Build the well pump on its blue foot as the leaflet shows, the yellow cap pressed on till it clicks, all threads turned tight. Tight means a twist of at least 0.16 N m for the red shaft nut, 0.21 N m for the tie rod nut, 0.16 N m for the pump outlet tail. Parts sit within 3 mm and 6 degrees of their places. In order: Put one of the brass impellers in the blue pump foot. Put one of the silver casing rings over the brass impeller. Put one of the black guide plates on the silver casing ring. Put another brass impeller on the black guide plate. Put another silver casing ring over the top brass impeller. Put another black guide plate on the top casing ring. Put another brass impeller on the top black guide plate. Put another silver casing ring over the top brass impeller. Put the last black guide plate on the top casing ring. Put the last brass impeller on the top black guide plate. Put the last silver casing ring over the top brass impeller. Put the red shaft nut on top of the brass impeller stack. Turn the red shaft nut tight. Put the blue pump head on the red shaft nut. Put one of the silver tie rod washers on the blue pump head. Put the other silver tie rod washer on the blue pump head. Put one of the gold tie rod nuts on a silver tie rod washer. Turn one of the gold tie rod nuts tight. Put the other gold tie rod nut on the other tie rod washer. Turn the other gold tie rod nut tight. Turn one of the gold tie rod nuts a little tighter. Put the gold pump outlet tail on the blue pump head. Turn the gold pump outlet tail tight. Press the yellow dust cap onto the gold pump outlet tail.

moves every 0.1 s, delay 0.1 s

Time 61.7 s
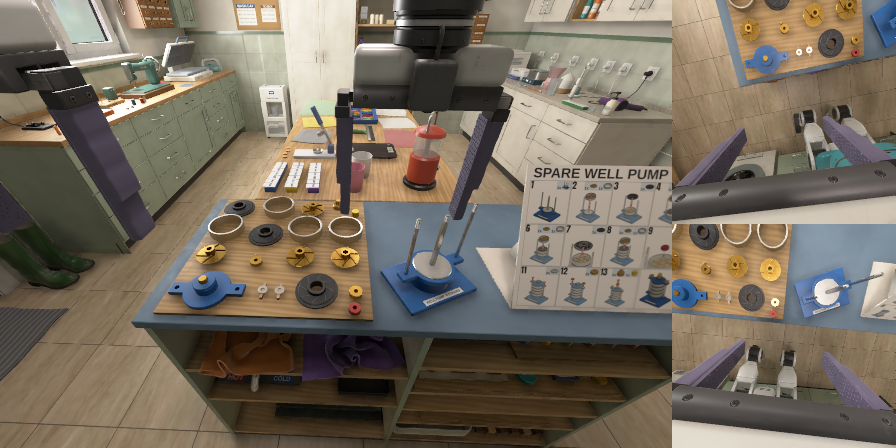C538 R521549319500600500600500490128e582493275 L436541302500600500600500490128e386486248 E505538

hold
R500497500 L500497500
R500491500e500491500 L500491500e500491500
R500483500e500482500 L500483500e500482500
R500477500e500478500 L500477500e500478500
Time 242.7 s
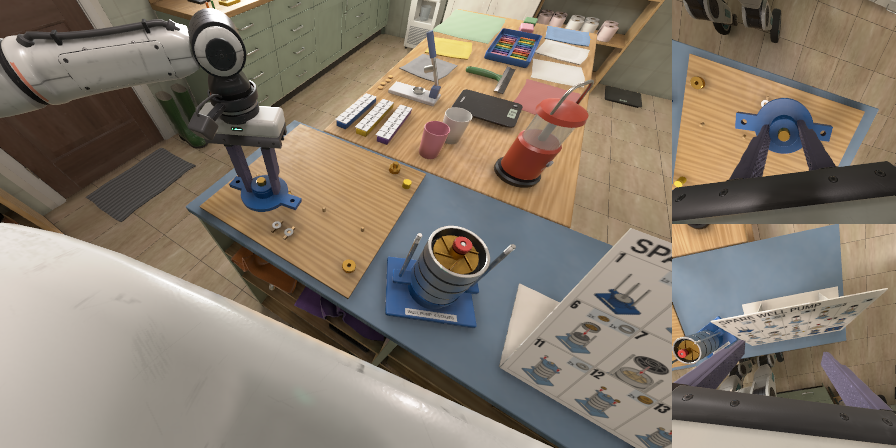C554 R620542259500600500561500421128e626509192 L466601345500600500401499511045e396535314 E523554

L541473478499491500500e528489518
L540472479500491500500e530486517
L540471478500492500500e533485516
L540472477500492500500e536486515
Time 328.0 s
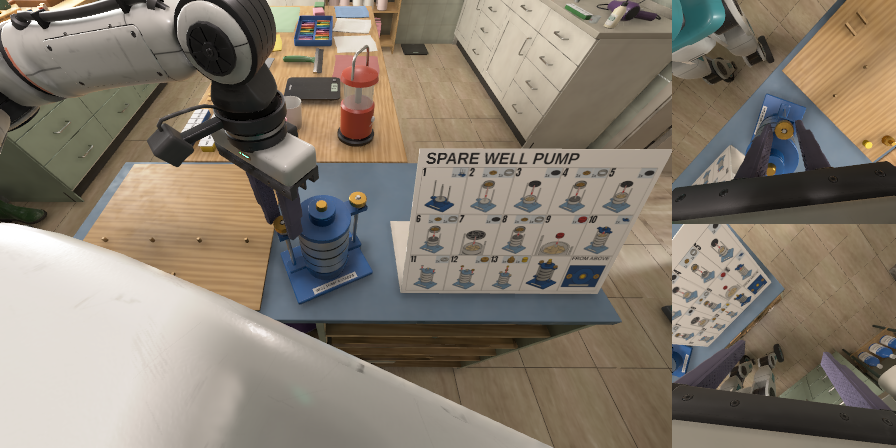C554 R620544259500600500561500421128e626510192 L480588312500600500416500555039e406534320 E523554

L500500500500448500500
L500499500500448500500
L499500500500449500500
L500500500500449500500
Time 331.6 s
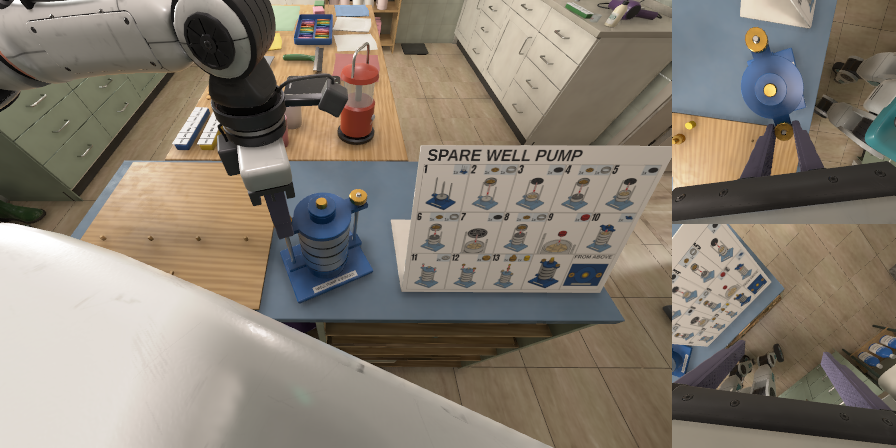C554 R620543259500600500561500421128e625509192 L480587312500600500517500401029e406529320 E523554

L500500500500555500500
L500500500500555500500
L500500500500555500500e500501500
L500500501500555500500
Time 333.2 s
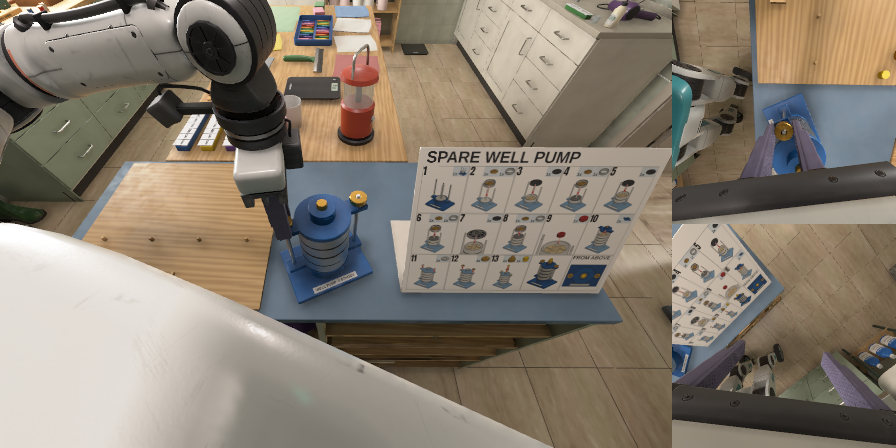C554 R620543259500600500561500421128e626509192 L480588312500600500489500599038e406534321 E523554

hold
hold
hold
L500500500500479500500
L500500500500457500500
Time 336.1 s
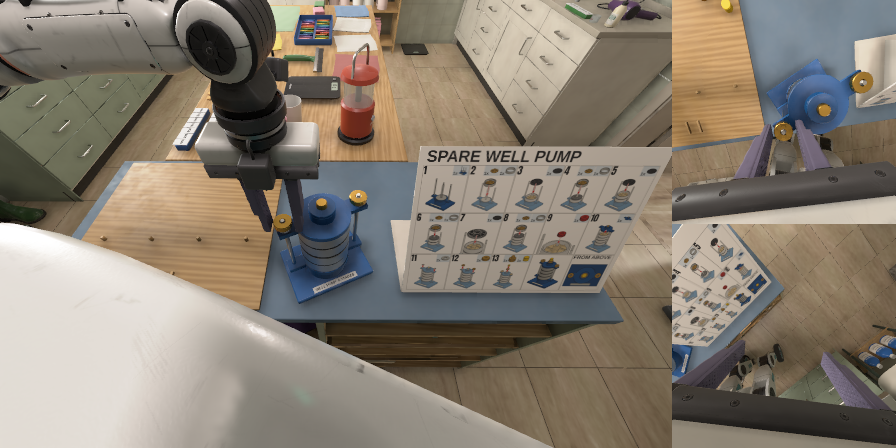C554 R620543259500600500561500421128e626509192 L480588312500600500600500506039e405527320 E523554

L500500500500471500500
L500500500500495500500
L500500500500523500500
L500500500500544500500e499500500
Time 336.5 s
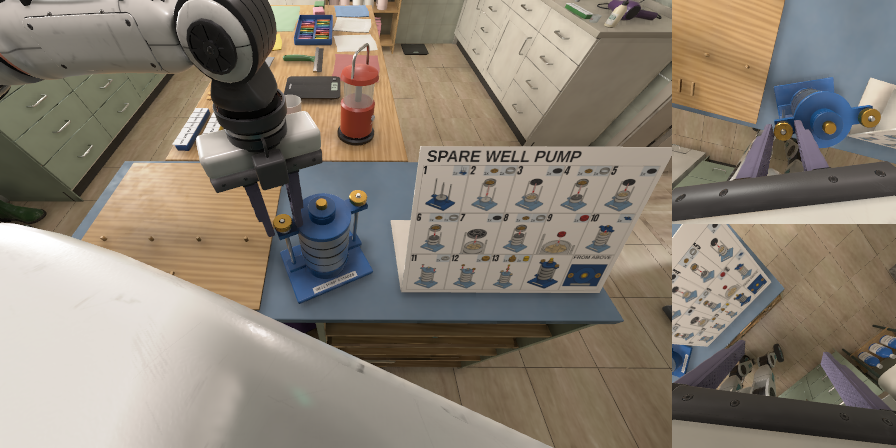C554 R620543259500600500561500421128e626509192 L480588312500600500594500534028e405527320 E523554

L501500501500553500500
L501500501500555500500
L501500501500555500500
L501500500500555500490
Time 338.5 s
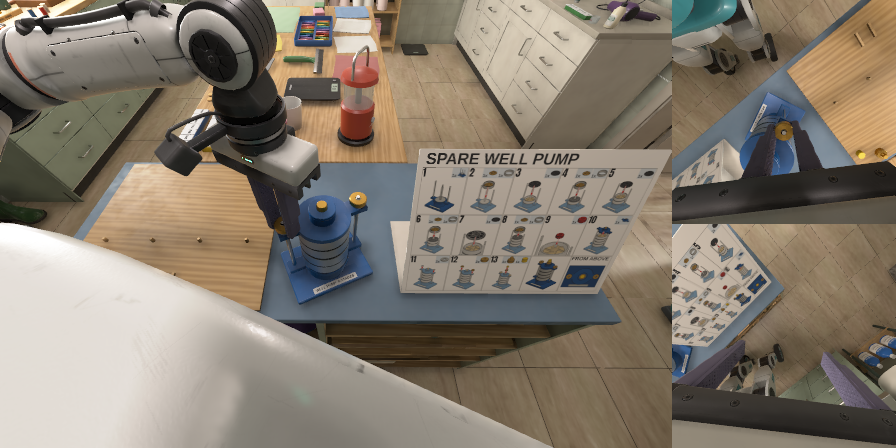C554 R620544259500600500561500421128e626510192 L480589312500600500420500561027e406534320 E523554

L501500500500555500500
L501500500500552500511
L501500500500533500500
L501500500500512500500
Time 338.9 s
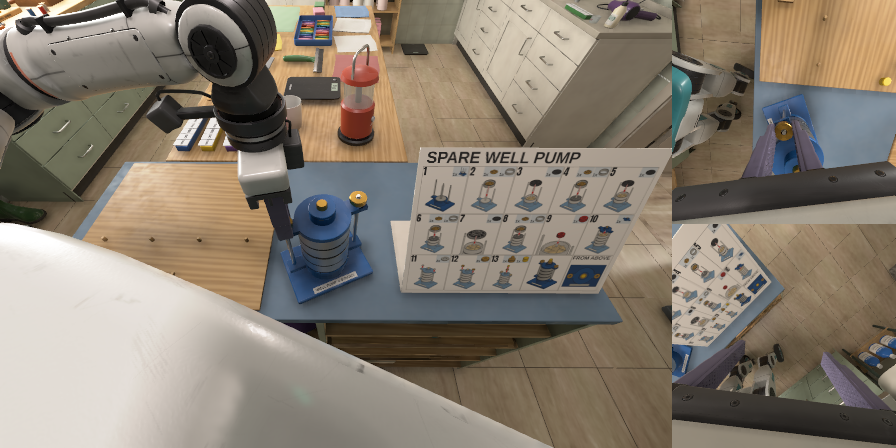C554 R620544259500600500561500421128e626509192 L480589312500600500485500599030e406535321 E523554

hold
L499500500
hold
hold
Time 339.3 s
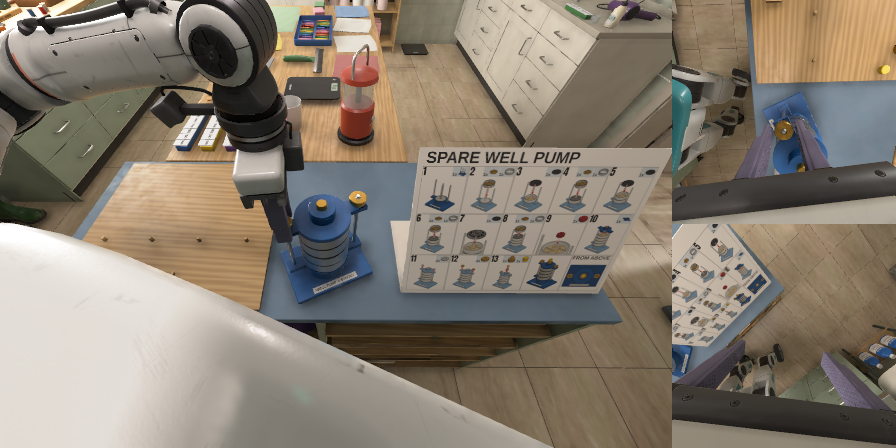C554 R620544259500600500561500421128e626509192 L480589312500600500490500599038e407535321 E523554

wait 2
Re499500500 L500500500500479500500e499496499
L500500500500457500500
L500500500500449500500
L500500501500449500500
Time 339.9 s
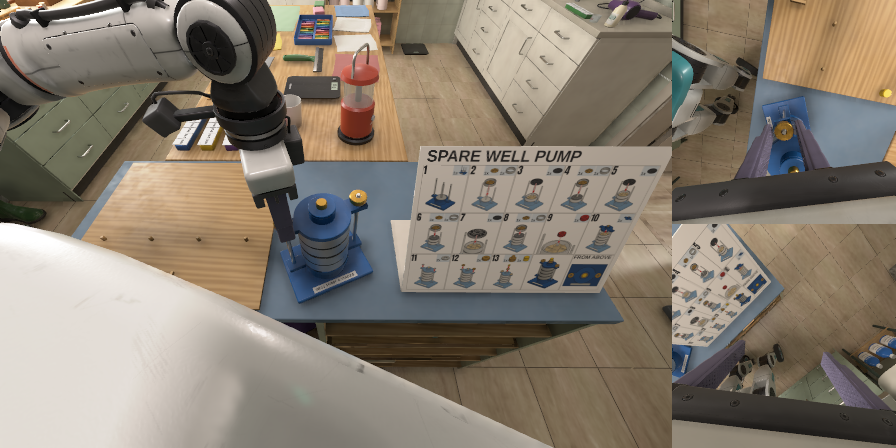C554 R620543259500600500561500421128e625509192 L480588312500600500459500591038e406533321 E523554

L500500501500449500500
L500500500500449500500e498494499
L500500500500448500500
L500500500500448500500
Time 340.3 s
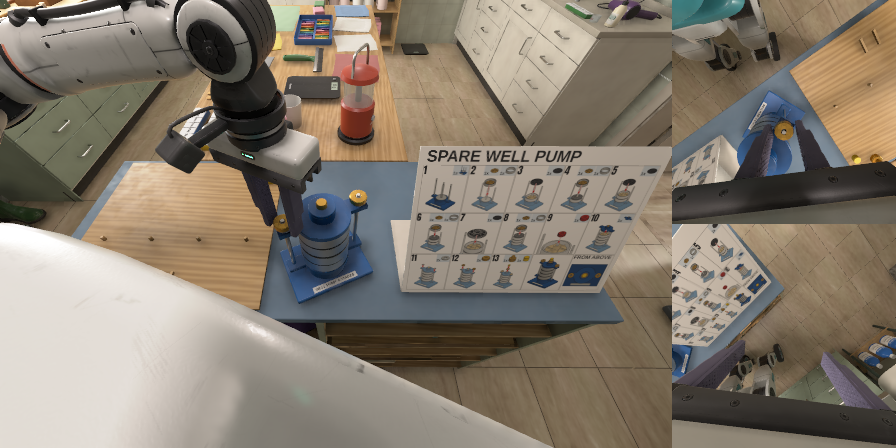C554 R620543259500600500561500421128e625509192 L480588312500600500407500537038e406532320 E523554

L500500500500449500500
L500500500500449500500
L500500500500449500500
L500500500500449500500e500494499
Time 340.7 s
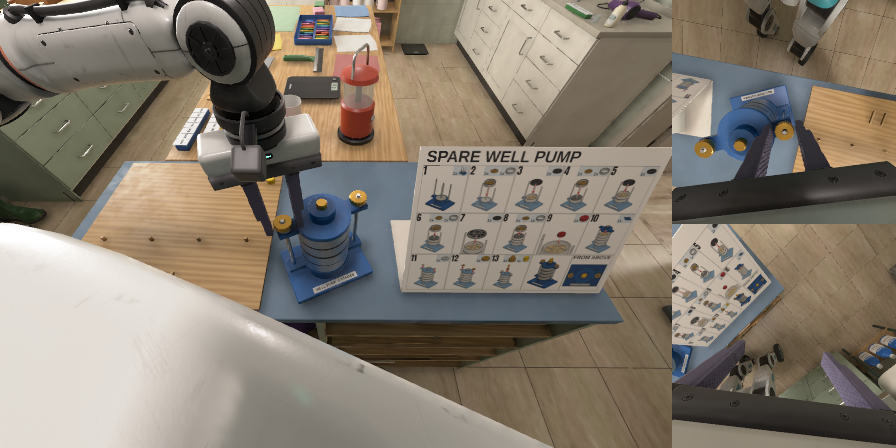C554 R620543259500600500561500421128e625509192 L480588312500600500408500460038e406532320 E523554

L500500500500449500500
L500499500500449500500
L500500500500449500500
L500501499499449500500
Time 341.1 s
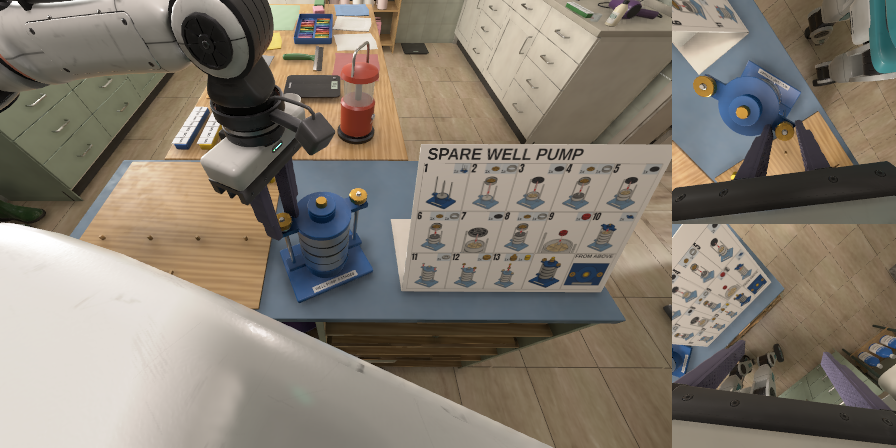C554 R620542259500600500561500421128e625508192 L480587312500600500462501407038e405529320 E523554

L500500499499449500500
L500500500500448500500e500496500
L500500500500448500500
L500500500500449500500
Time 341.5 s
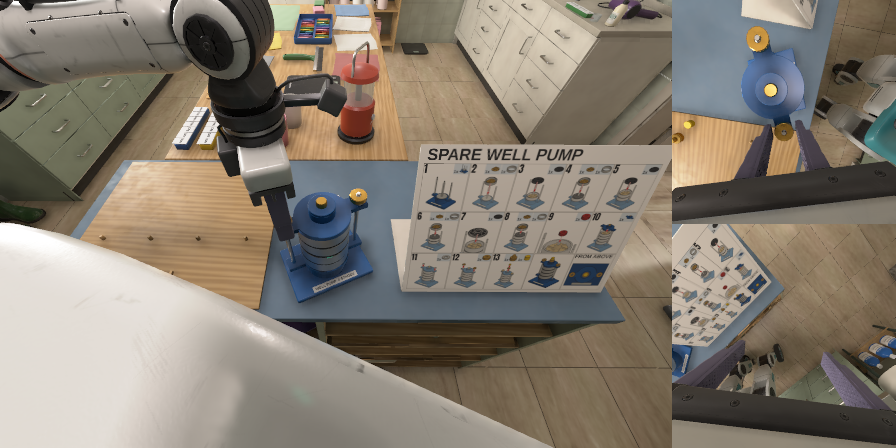C554 R620543259500600500561500421128e625508192 L480587312500600500538500408038e405529320 E523554

L500500500499449500500e500495499
L500500500500449500500
L500500500500449500500
L500500500500449500500
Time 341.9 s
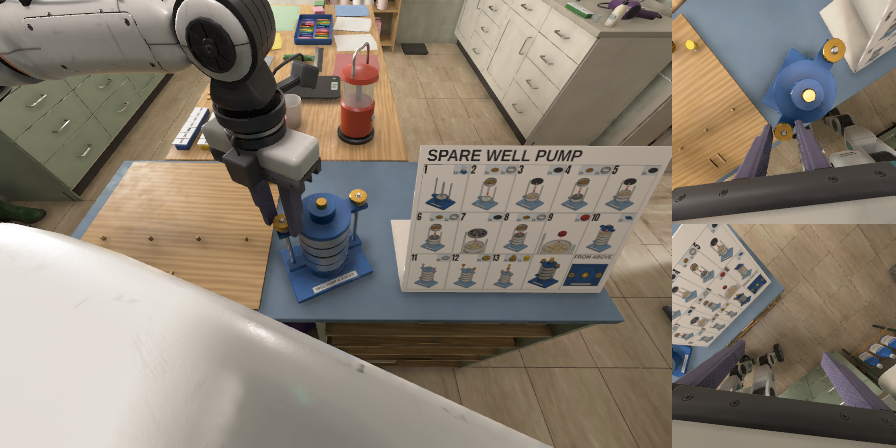C554 R620543259500600500561500421128e625508192 L480587312500600500592500461038e405527320 E523554

L500500501500448500500
L500500500500449500500
L500500500500449500500e498494499
L500500500500452499482
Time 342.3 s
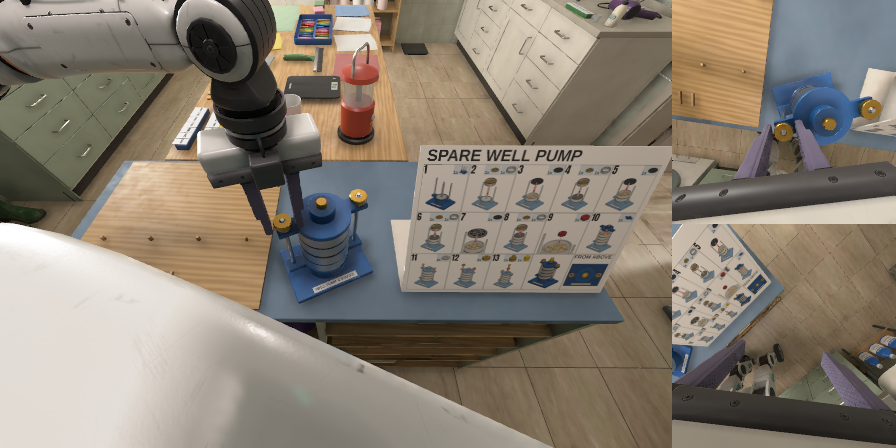C554 R620543259500600500561500421128e625508192 L480588312500600500593500537038e405527320 E523554

L500500500500471499500
L500500500500495500500
L500500500500522500500
L501500500500544500500
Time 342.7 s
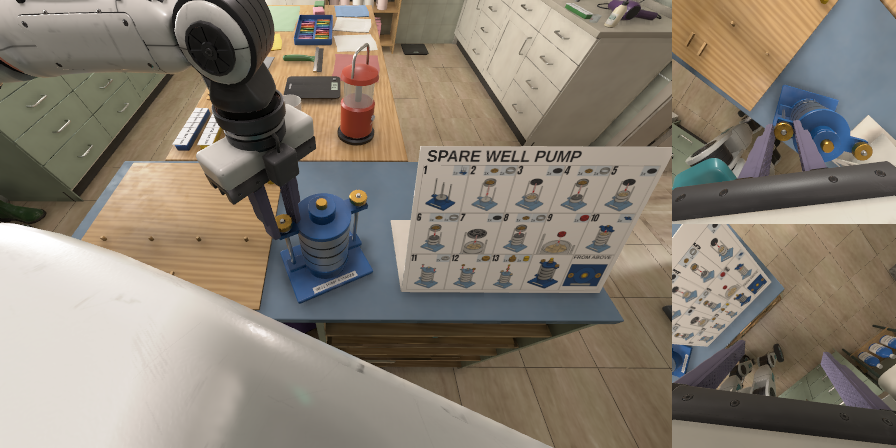C554 R620543259500600500561500421128e625509192 L480588312500600500569500572028e405525319 E523554

L501500500500554500500
L501500500500555500500
L501500500500555500490e501501501
Re501502501 L501500500500555500500
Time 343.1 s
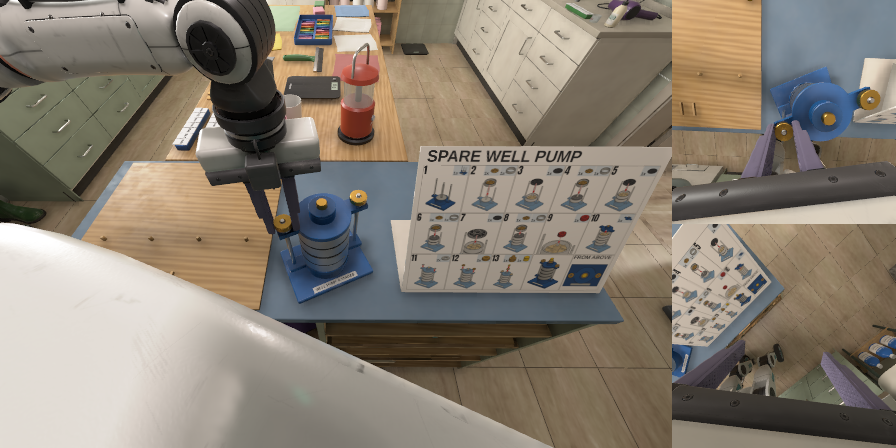C554 R620543259500600500561500421128e625509192 L480588312500600500600500507028e405528320 E523554

L501500500500555500500
L501500500500555500500
L501500500500556500500e499499500
L501500500500556500500
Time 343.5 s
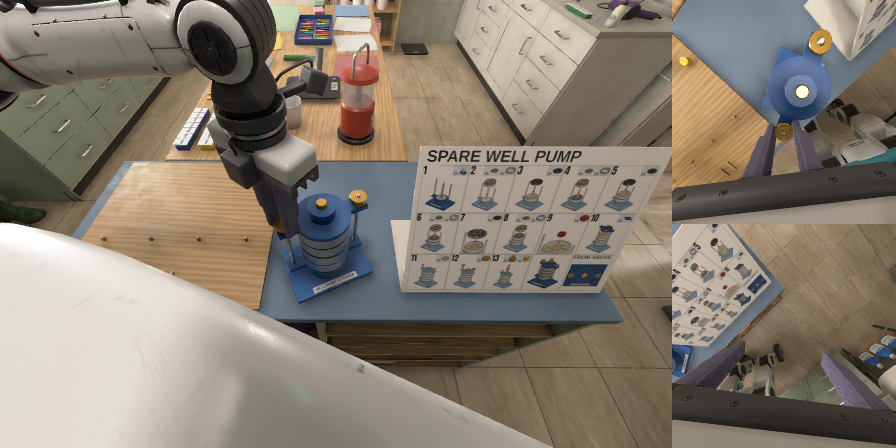C554 R620543259500600500561500421128e626509192 L480588312500600500572500431028e405529320 E523554

L501500500500555500500
L501500500500555499500
L501500500500555499500
L500500500500555500500e498500500
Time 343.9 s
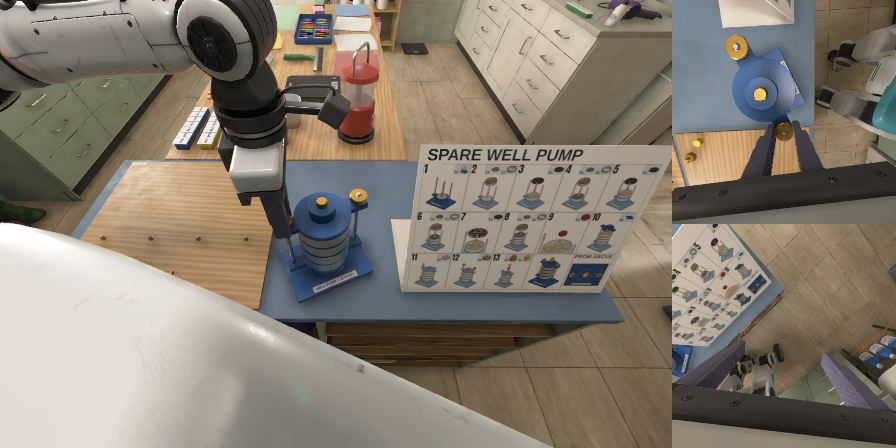C554 R620542259500600500561500421128e626509192 L480587312500600500497500400028e406529320 E523554

L500500500500555500500
L500500500500555500500
L501500501500555500500
L501500501500555500500
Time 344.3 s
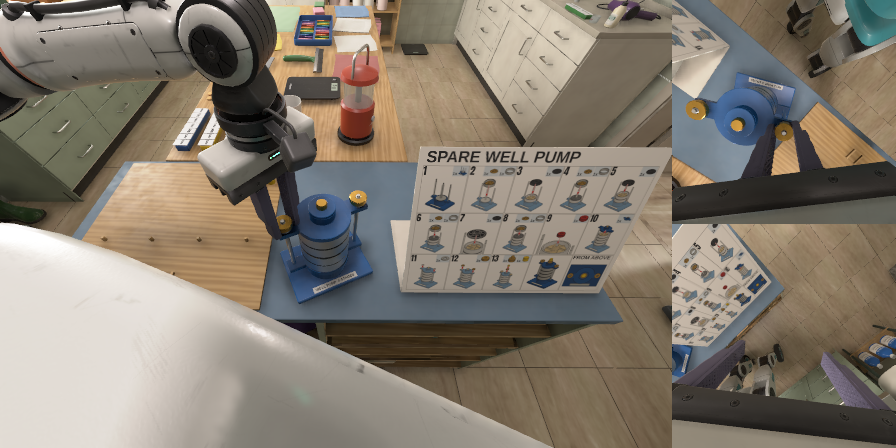C554 R620543259500600500561500421128e626509192 L480588312500600500424500435028e406531320 E523554

L501500501500555499500
L501500501500555499500e499500499
L501500501501555500500
L501500500501555500500
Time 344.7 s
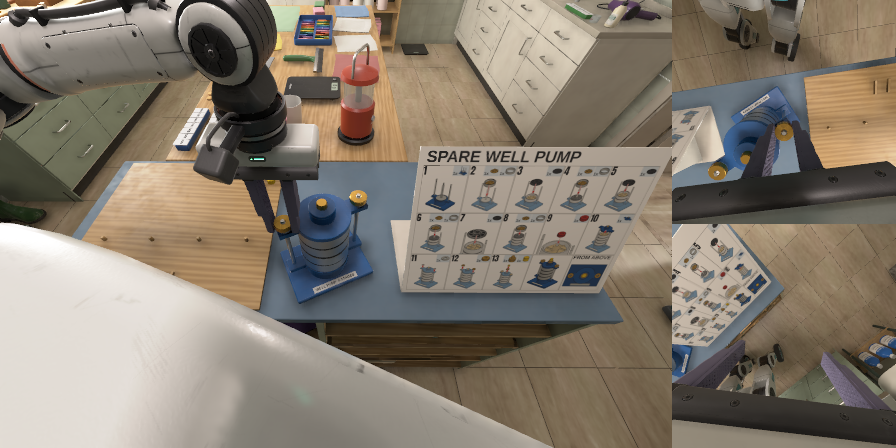C554 R620543259500600500561500421128e626509192 L480588312500600500401500513028e406532320 E523554

L500500500500556500500
L500500500500556500500
L500500500500555500500e500502500
L500500500500551500511
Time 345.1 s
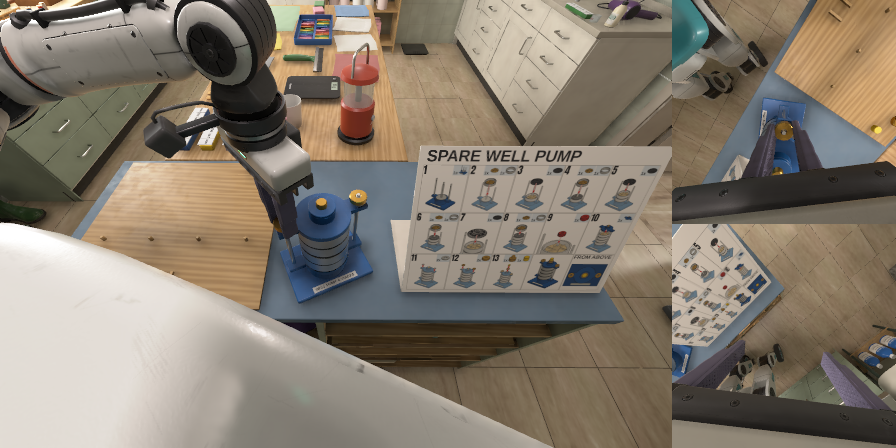C554 R620543259500600500561500421128e626509192 L480588312500600500444500583027e406534321 E523554

L500500500500532500500
L500500500500512500500
hold
hold
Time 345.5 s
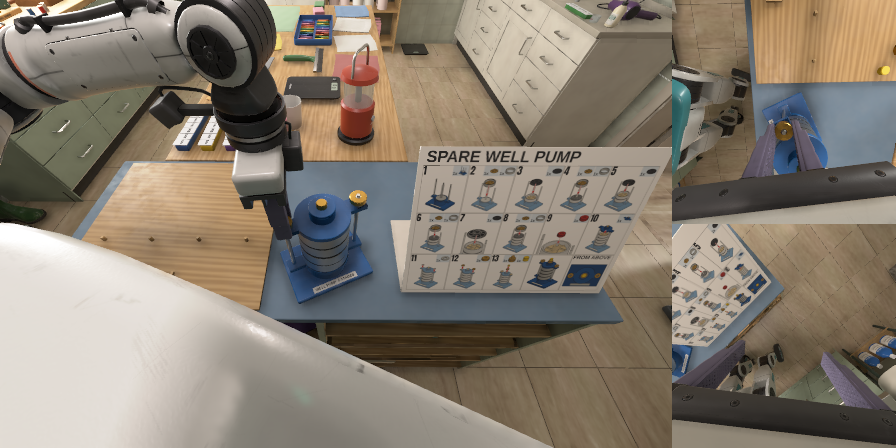C554 R620543259500600500561500421128e626509192 L480588312500600500490500600027e406534321 E523554

L500500500500500500500
hold
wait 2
L500500500500478500500
L500500500500456500500e499495498
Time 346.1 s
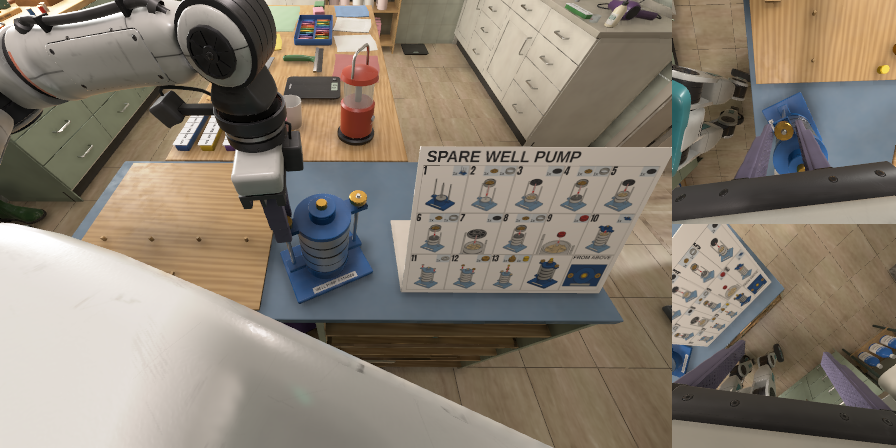C554 R620543259500600500561500421128e626509192 L480588312500600500486500599038e406534321 E523554

L500500500500449500500
L500500500500449500500
L500500500500449500500
L500500500500448500500
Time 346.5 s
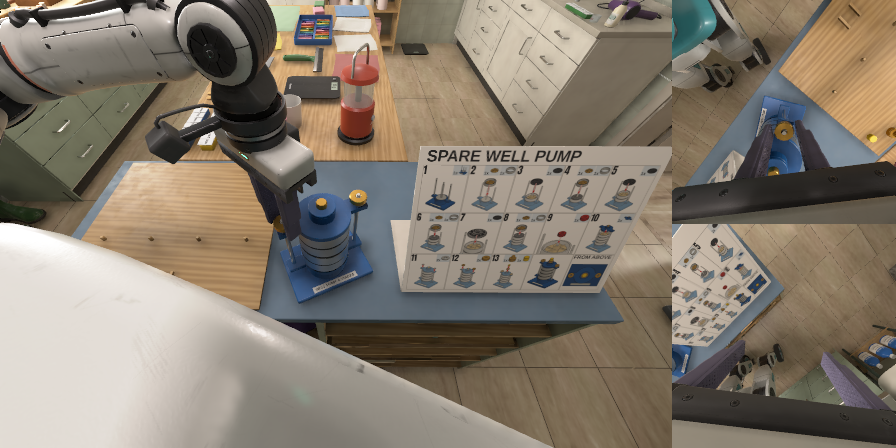C554 R620543259500600500561500421128e626509192 L480588312500600500421500562038e406533321 E523554

L500500500500448499500e499497499
L500500500500448499500
L500500500500448500500
L500500500500449500500e502497500
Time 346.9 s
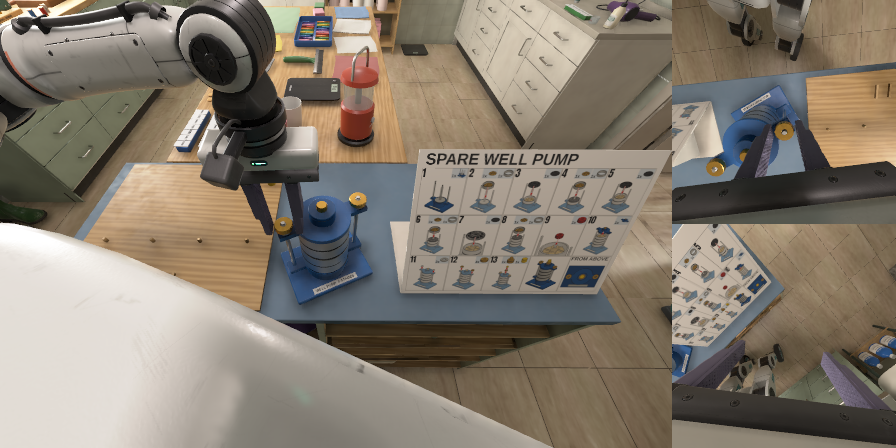C554 R620545259500600500561500421128e626510192 L480590312500600500401501488038e406534320 E523554

L500500500500449500500
L500500500499448500500
L500500500499448500500e500494499
L500500500500448500500
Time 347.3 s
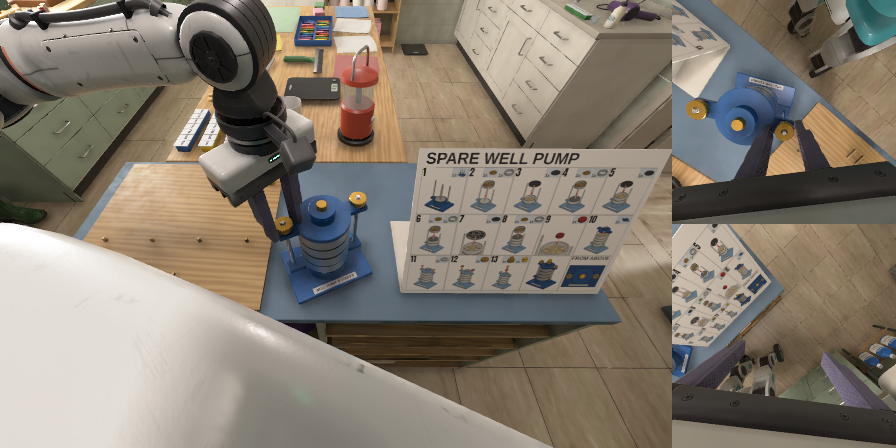C554 R620544259500600500561500421128e626510192 L480589312500600500438500421038e406532320 E523554

L500499500500448500500
L500499500500449500500
L500500500500449500500
L500500500500448500500
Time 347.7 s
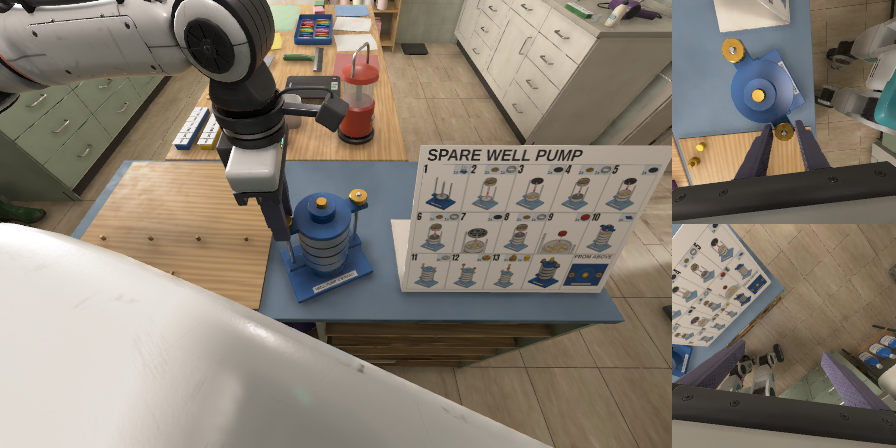C554 R620542259500600500561500421128e626509192 L480588312500600500512500401038e405529320 E523554

L500500500500448500500e500496500
L500500500500449500500
L500501500500449500500
L500501500499452500482
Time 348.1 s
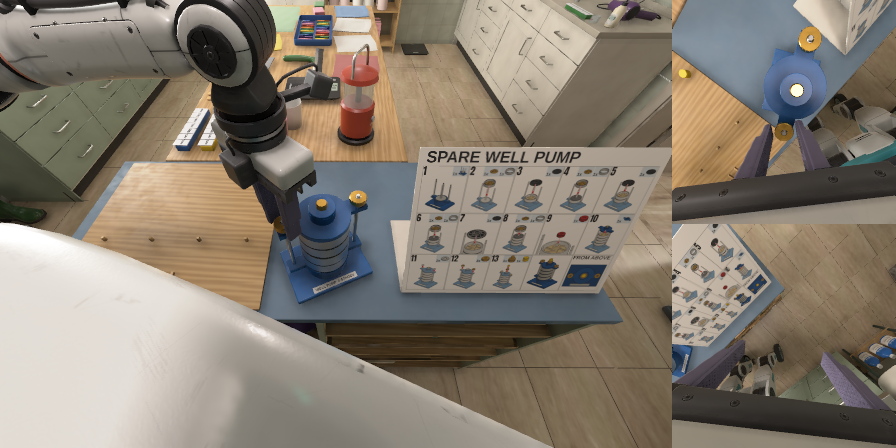C554 R620543259500600500561500421128e626509192 L480588312500600501578500438038e405529320 E523554

L500500500499470500500
L500500500500494500500
L500500500500520500500e498496499
L500500500500540500500
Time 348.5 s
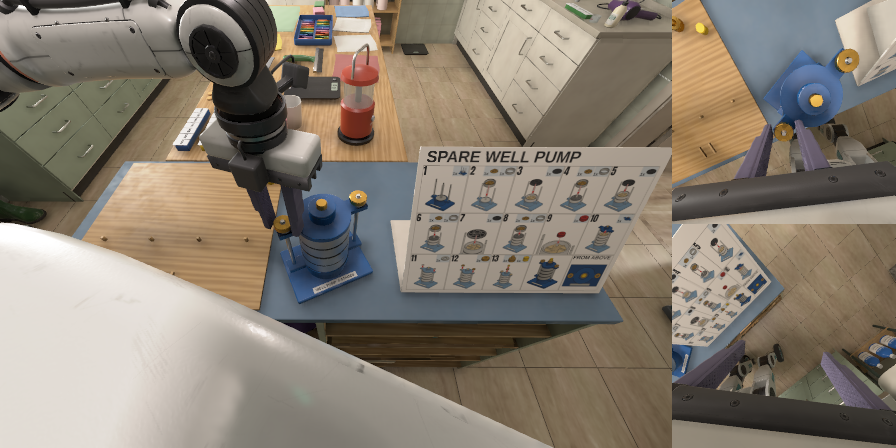C554 R620543259500600500561500421128e626509192 L480589312500600500593500464030e405529320 E523554

L500500500500549500500
L500500500500551500500
L500499500500550500500
L500499500500550500500
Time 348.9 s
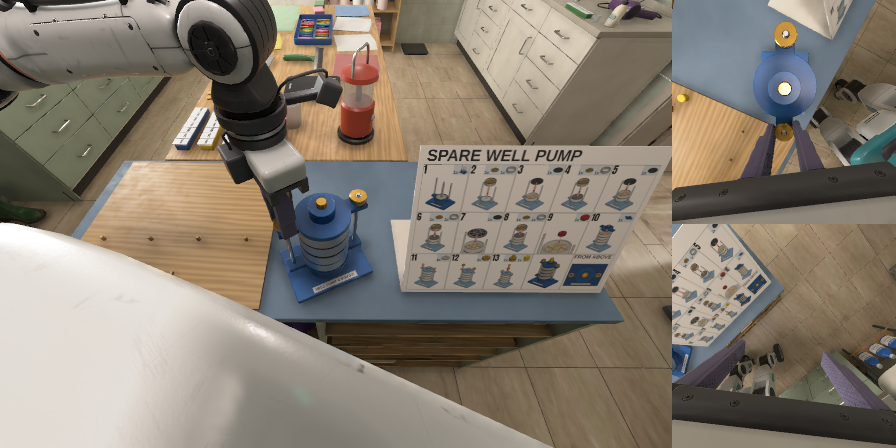C554 R620543259500600500561500421128e625509192 L480588312500600500545500411029e406528320 E523554

L500499500500551500500e499500500
L500499500500551500500
L500499500500550500500
L500499500500550500500
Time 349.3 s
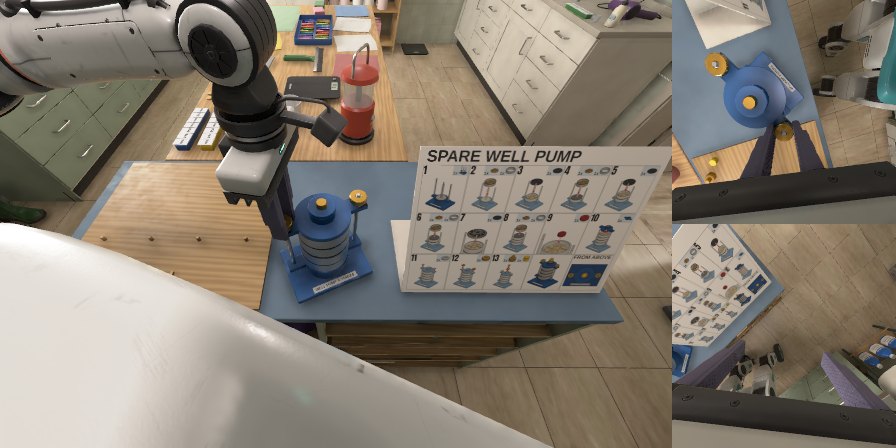C554 R620543259500600500561500421128e626509192 L480588312500600500471500404029e406530320 E523554

L500499501500551500500
L500499501500551500500e500501500
L501500501500550500500
L501500500500550500500
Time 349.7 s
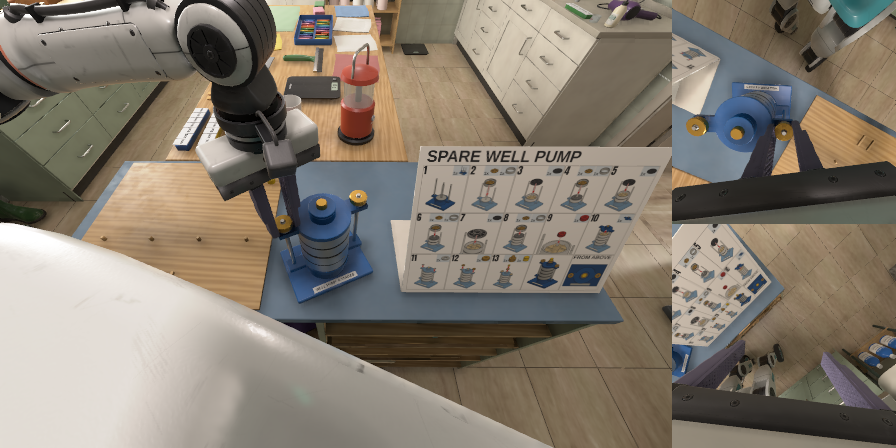C554 R620543259500600500561500421128e626509192 L480588312500600500413500451027e406531320 E523554

L501500500500551500500
L501500500500551500500e499499500
L501500501500551500490
L501500500500550500500
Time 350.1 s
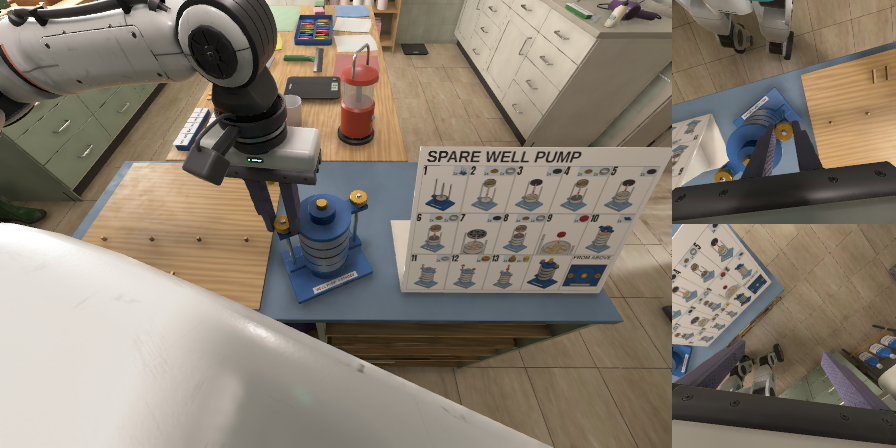C554 R620543259500600500561500421128e626509192 L480589312500600500403500523027e406532320 E523554

L501500500500542500500
L500500499500532500490
L500500499500524500500
L500500500500517500500
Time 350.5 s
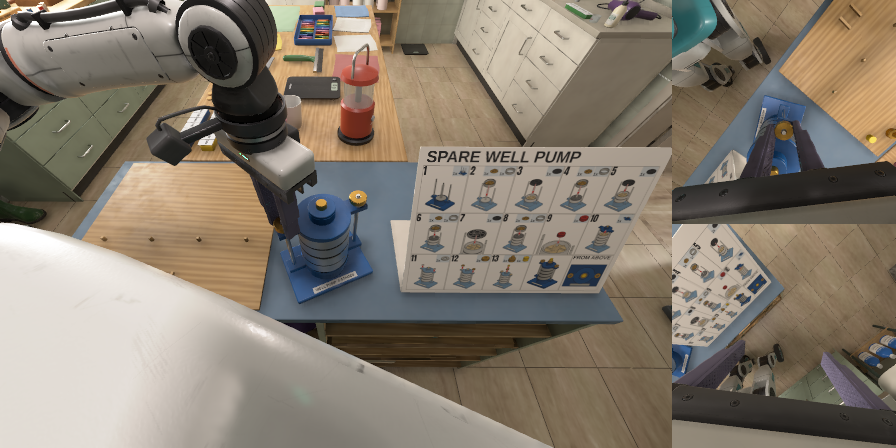C554 R620543259500600500561500421128e626509192 L480589312500600500430500571029e406533321 E523554

L500500500500509500500
hold
hold
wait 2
L500500500499514500500
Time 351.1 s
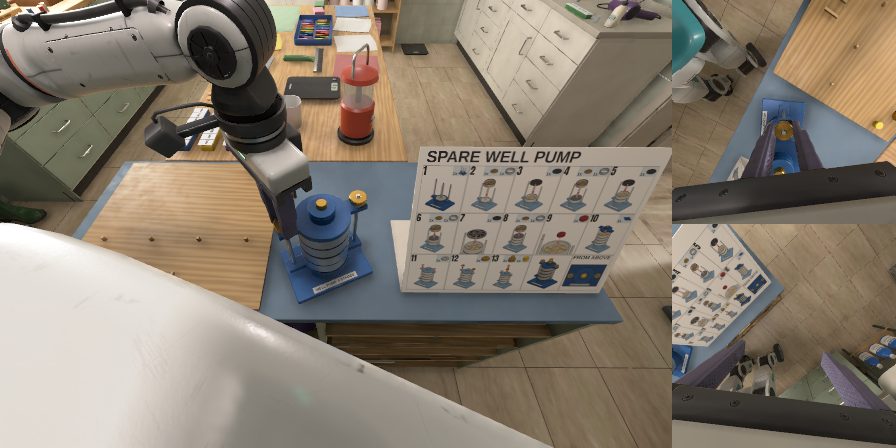C554 R620543259500600500561500421128e626509192 L480589312500600501439500579028e406534321 E523554

L500500500499526500500
L500500500500519500490
L500500500500508500500
L500500500500503500500
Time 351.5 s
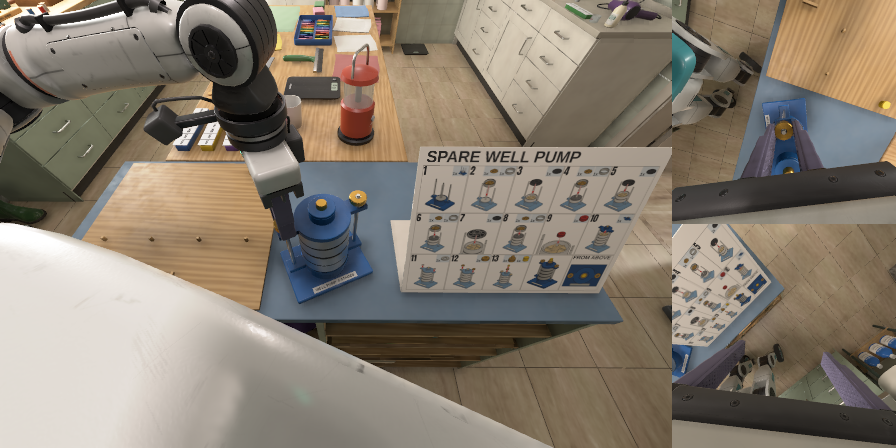C554 R620543259500600500561500421128e626509192 L480589312500600500459500591028e406534321 E523554

hold
hold
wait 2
L500500500500516500500
L500500500500528500500e499499501
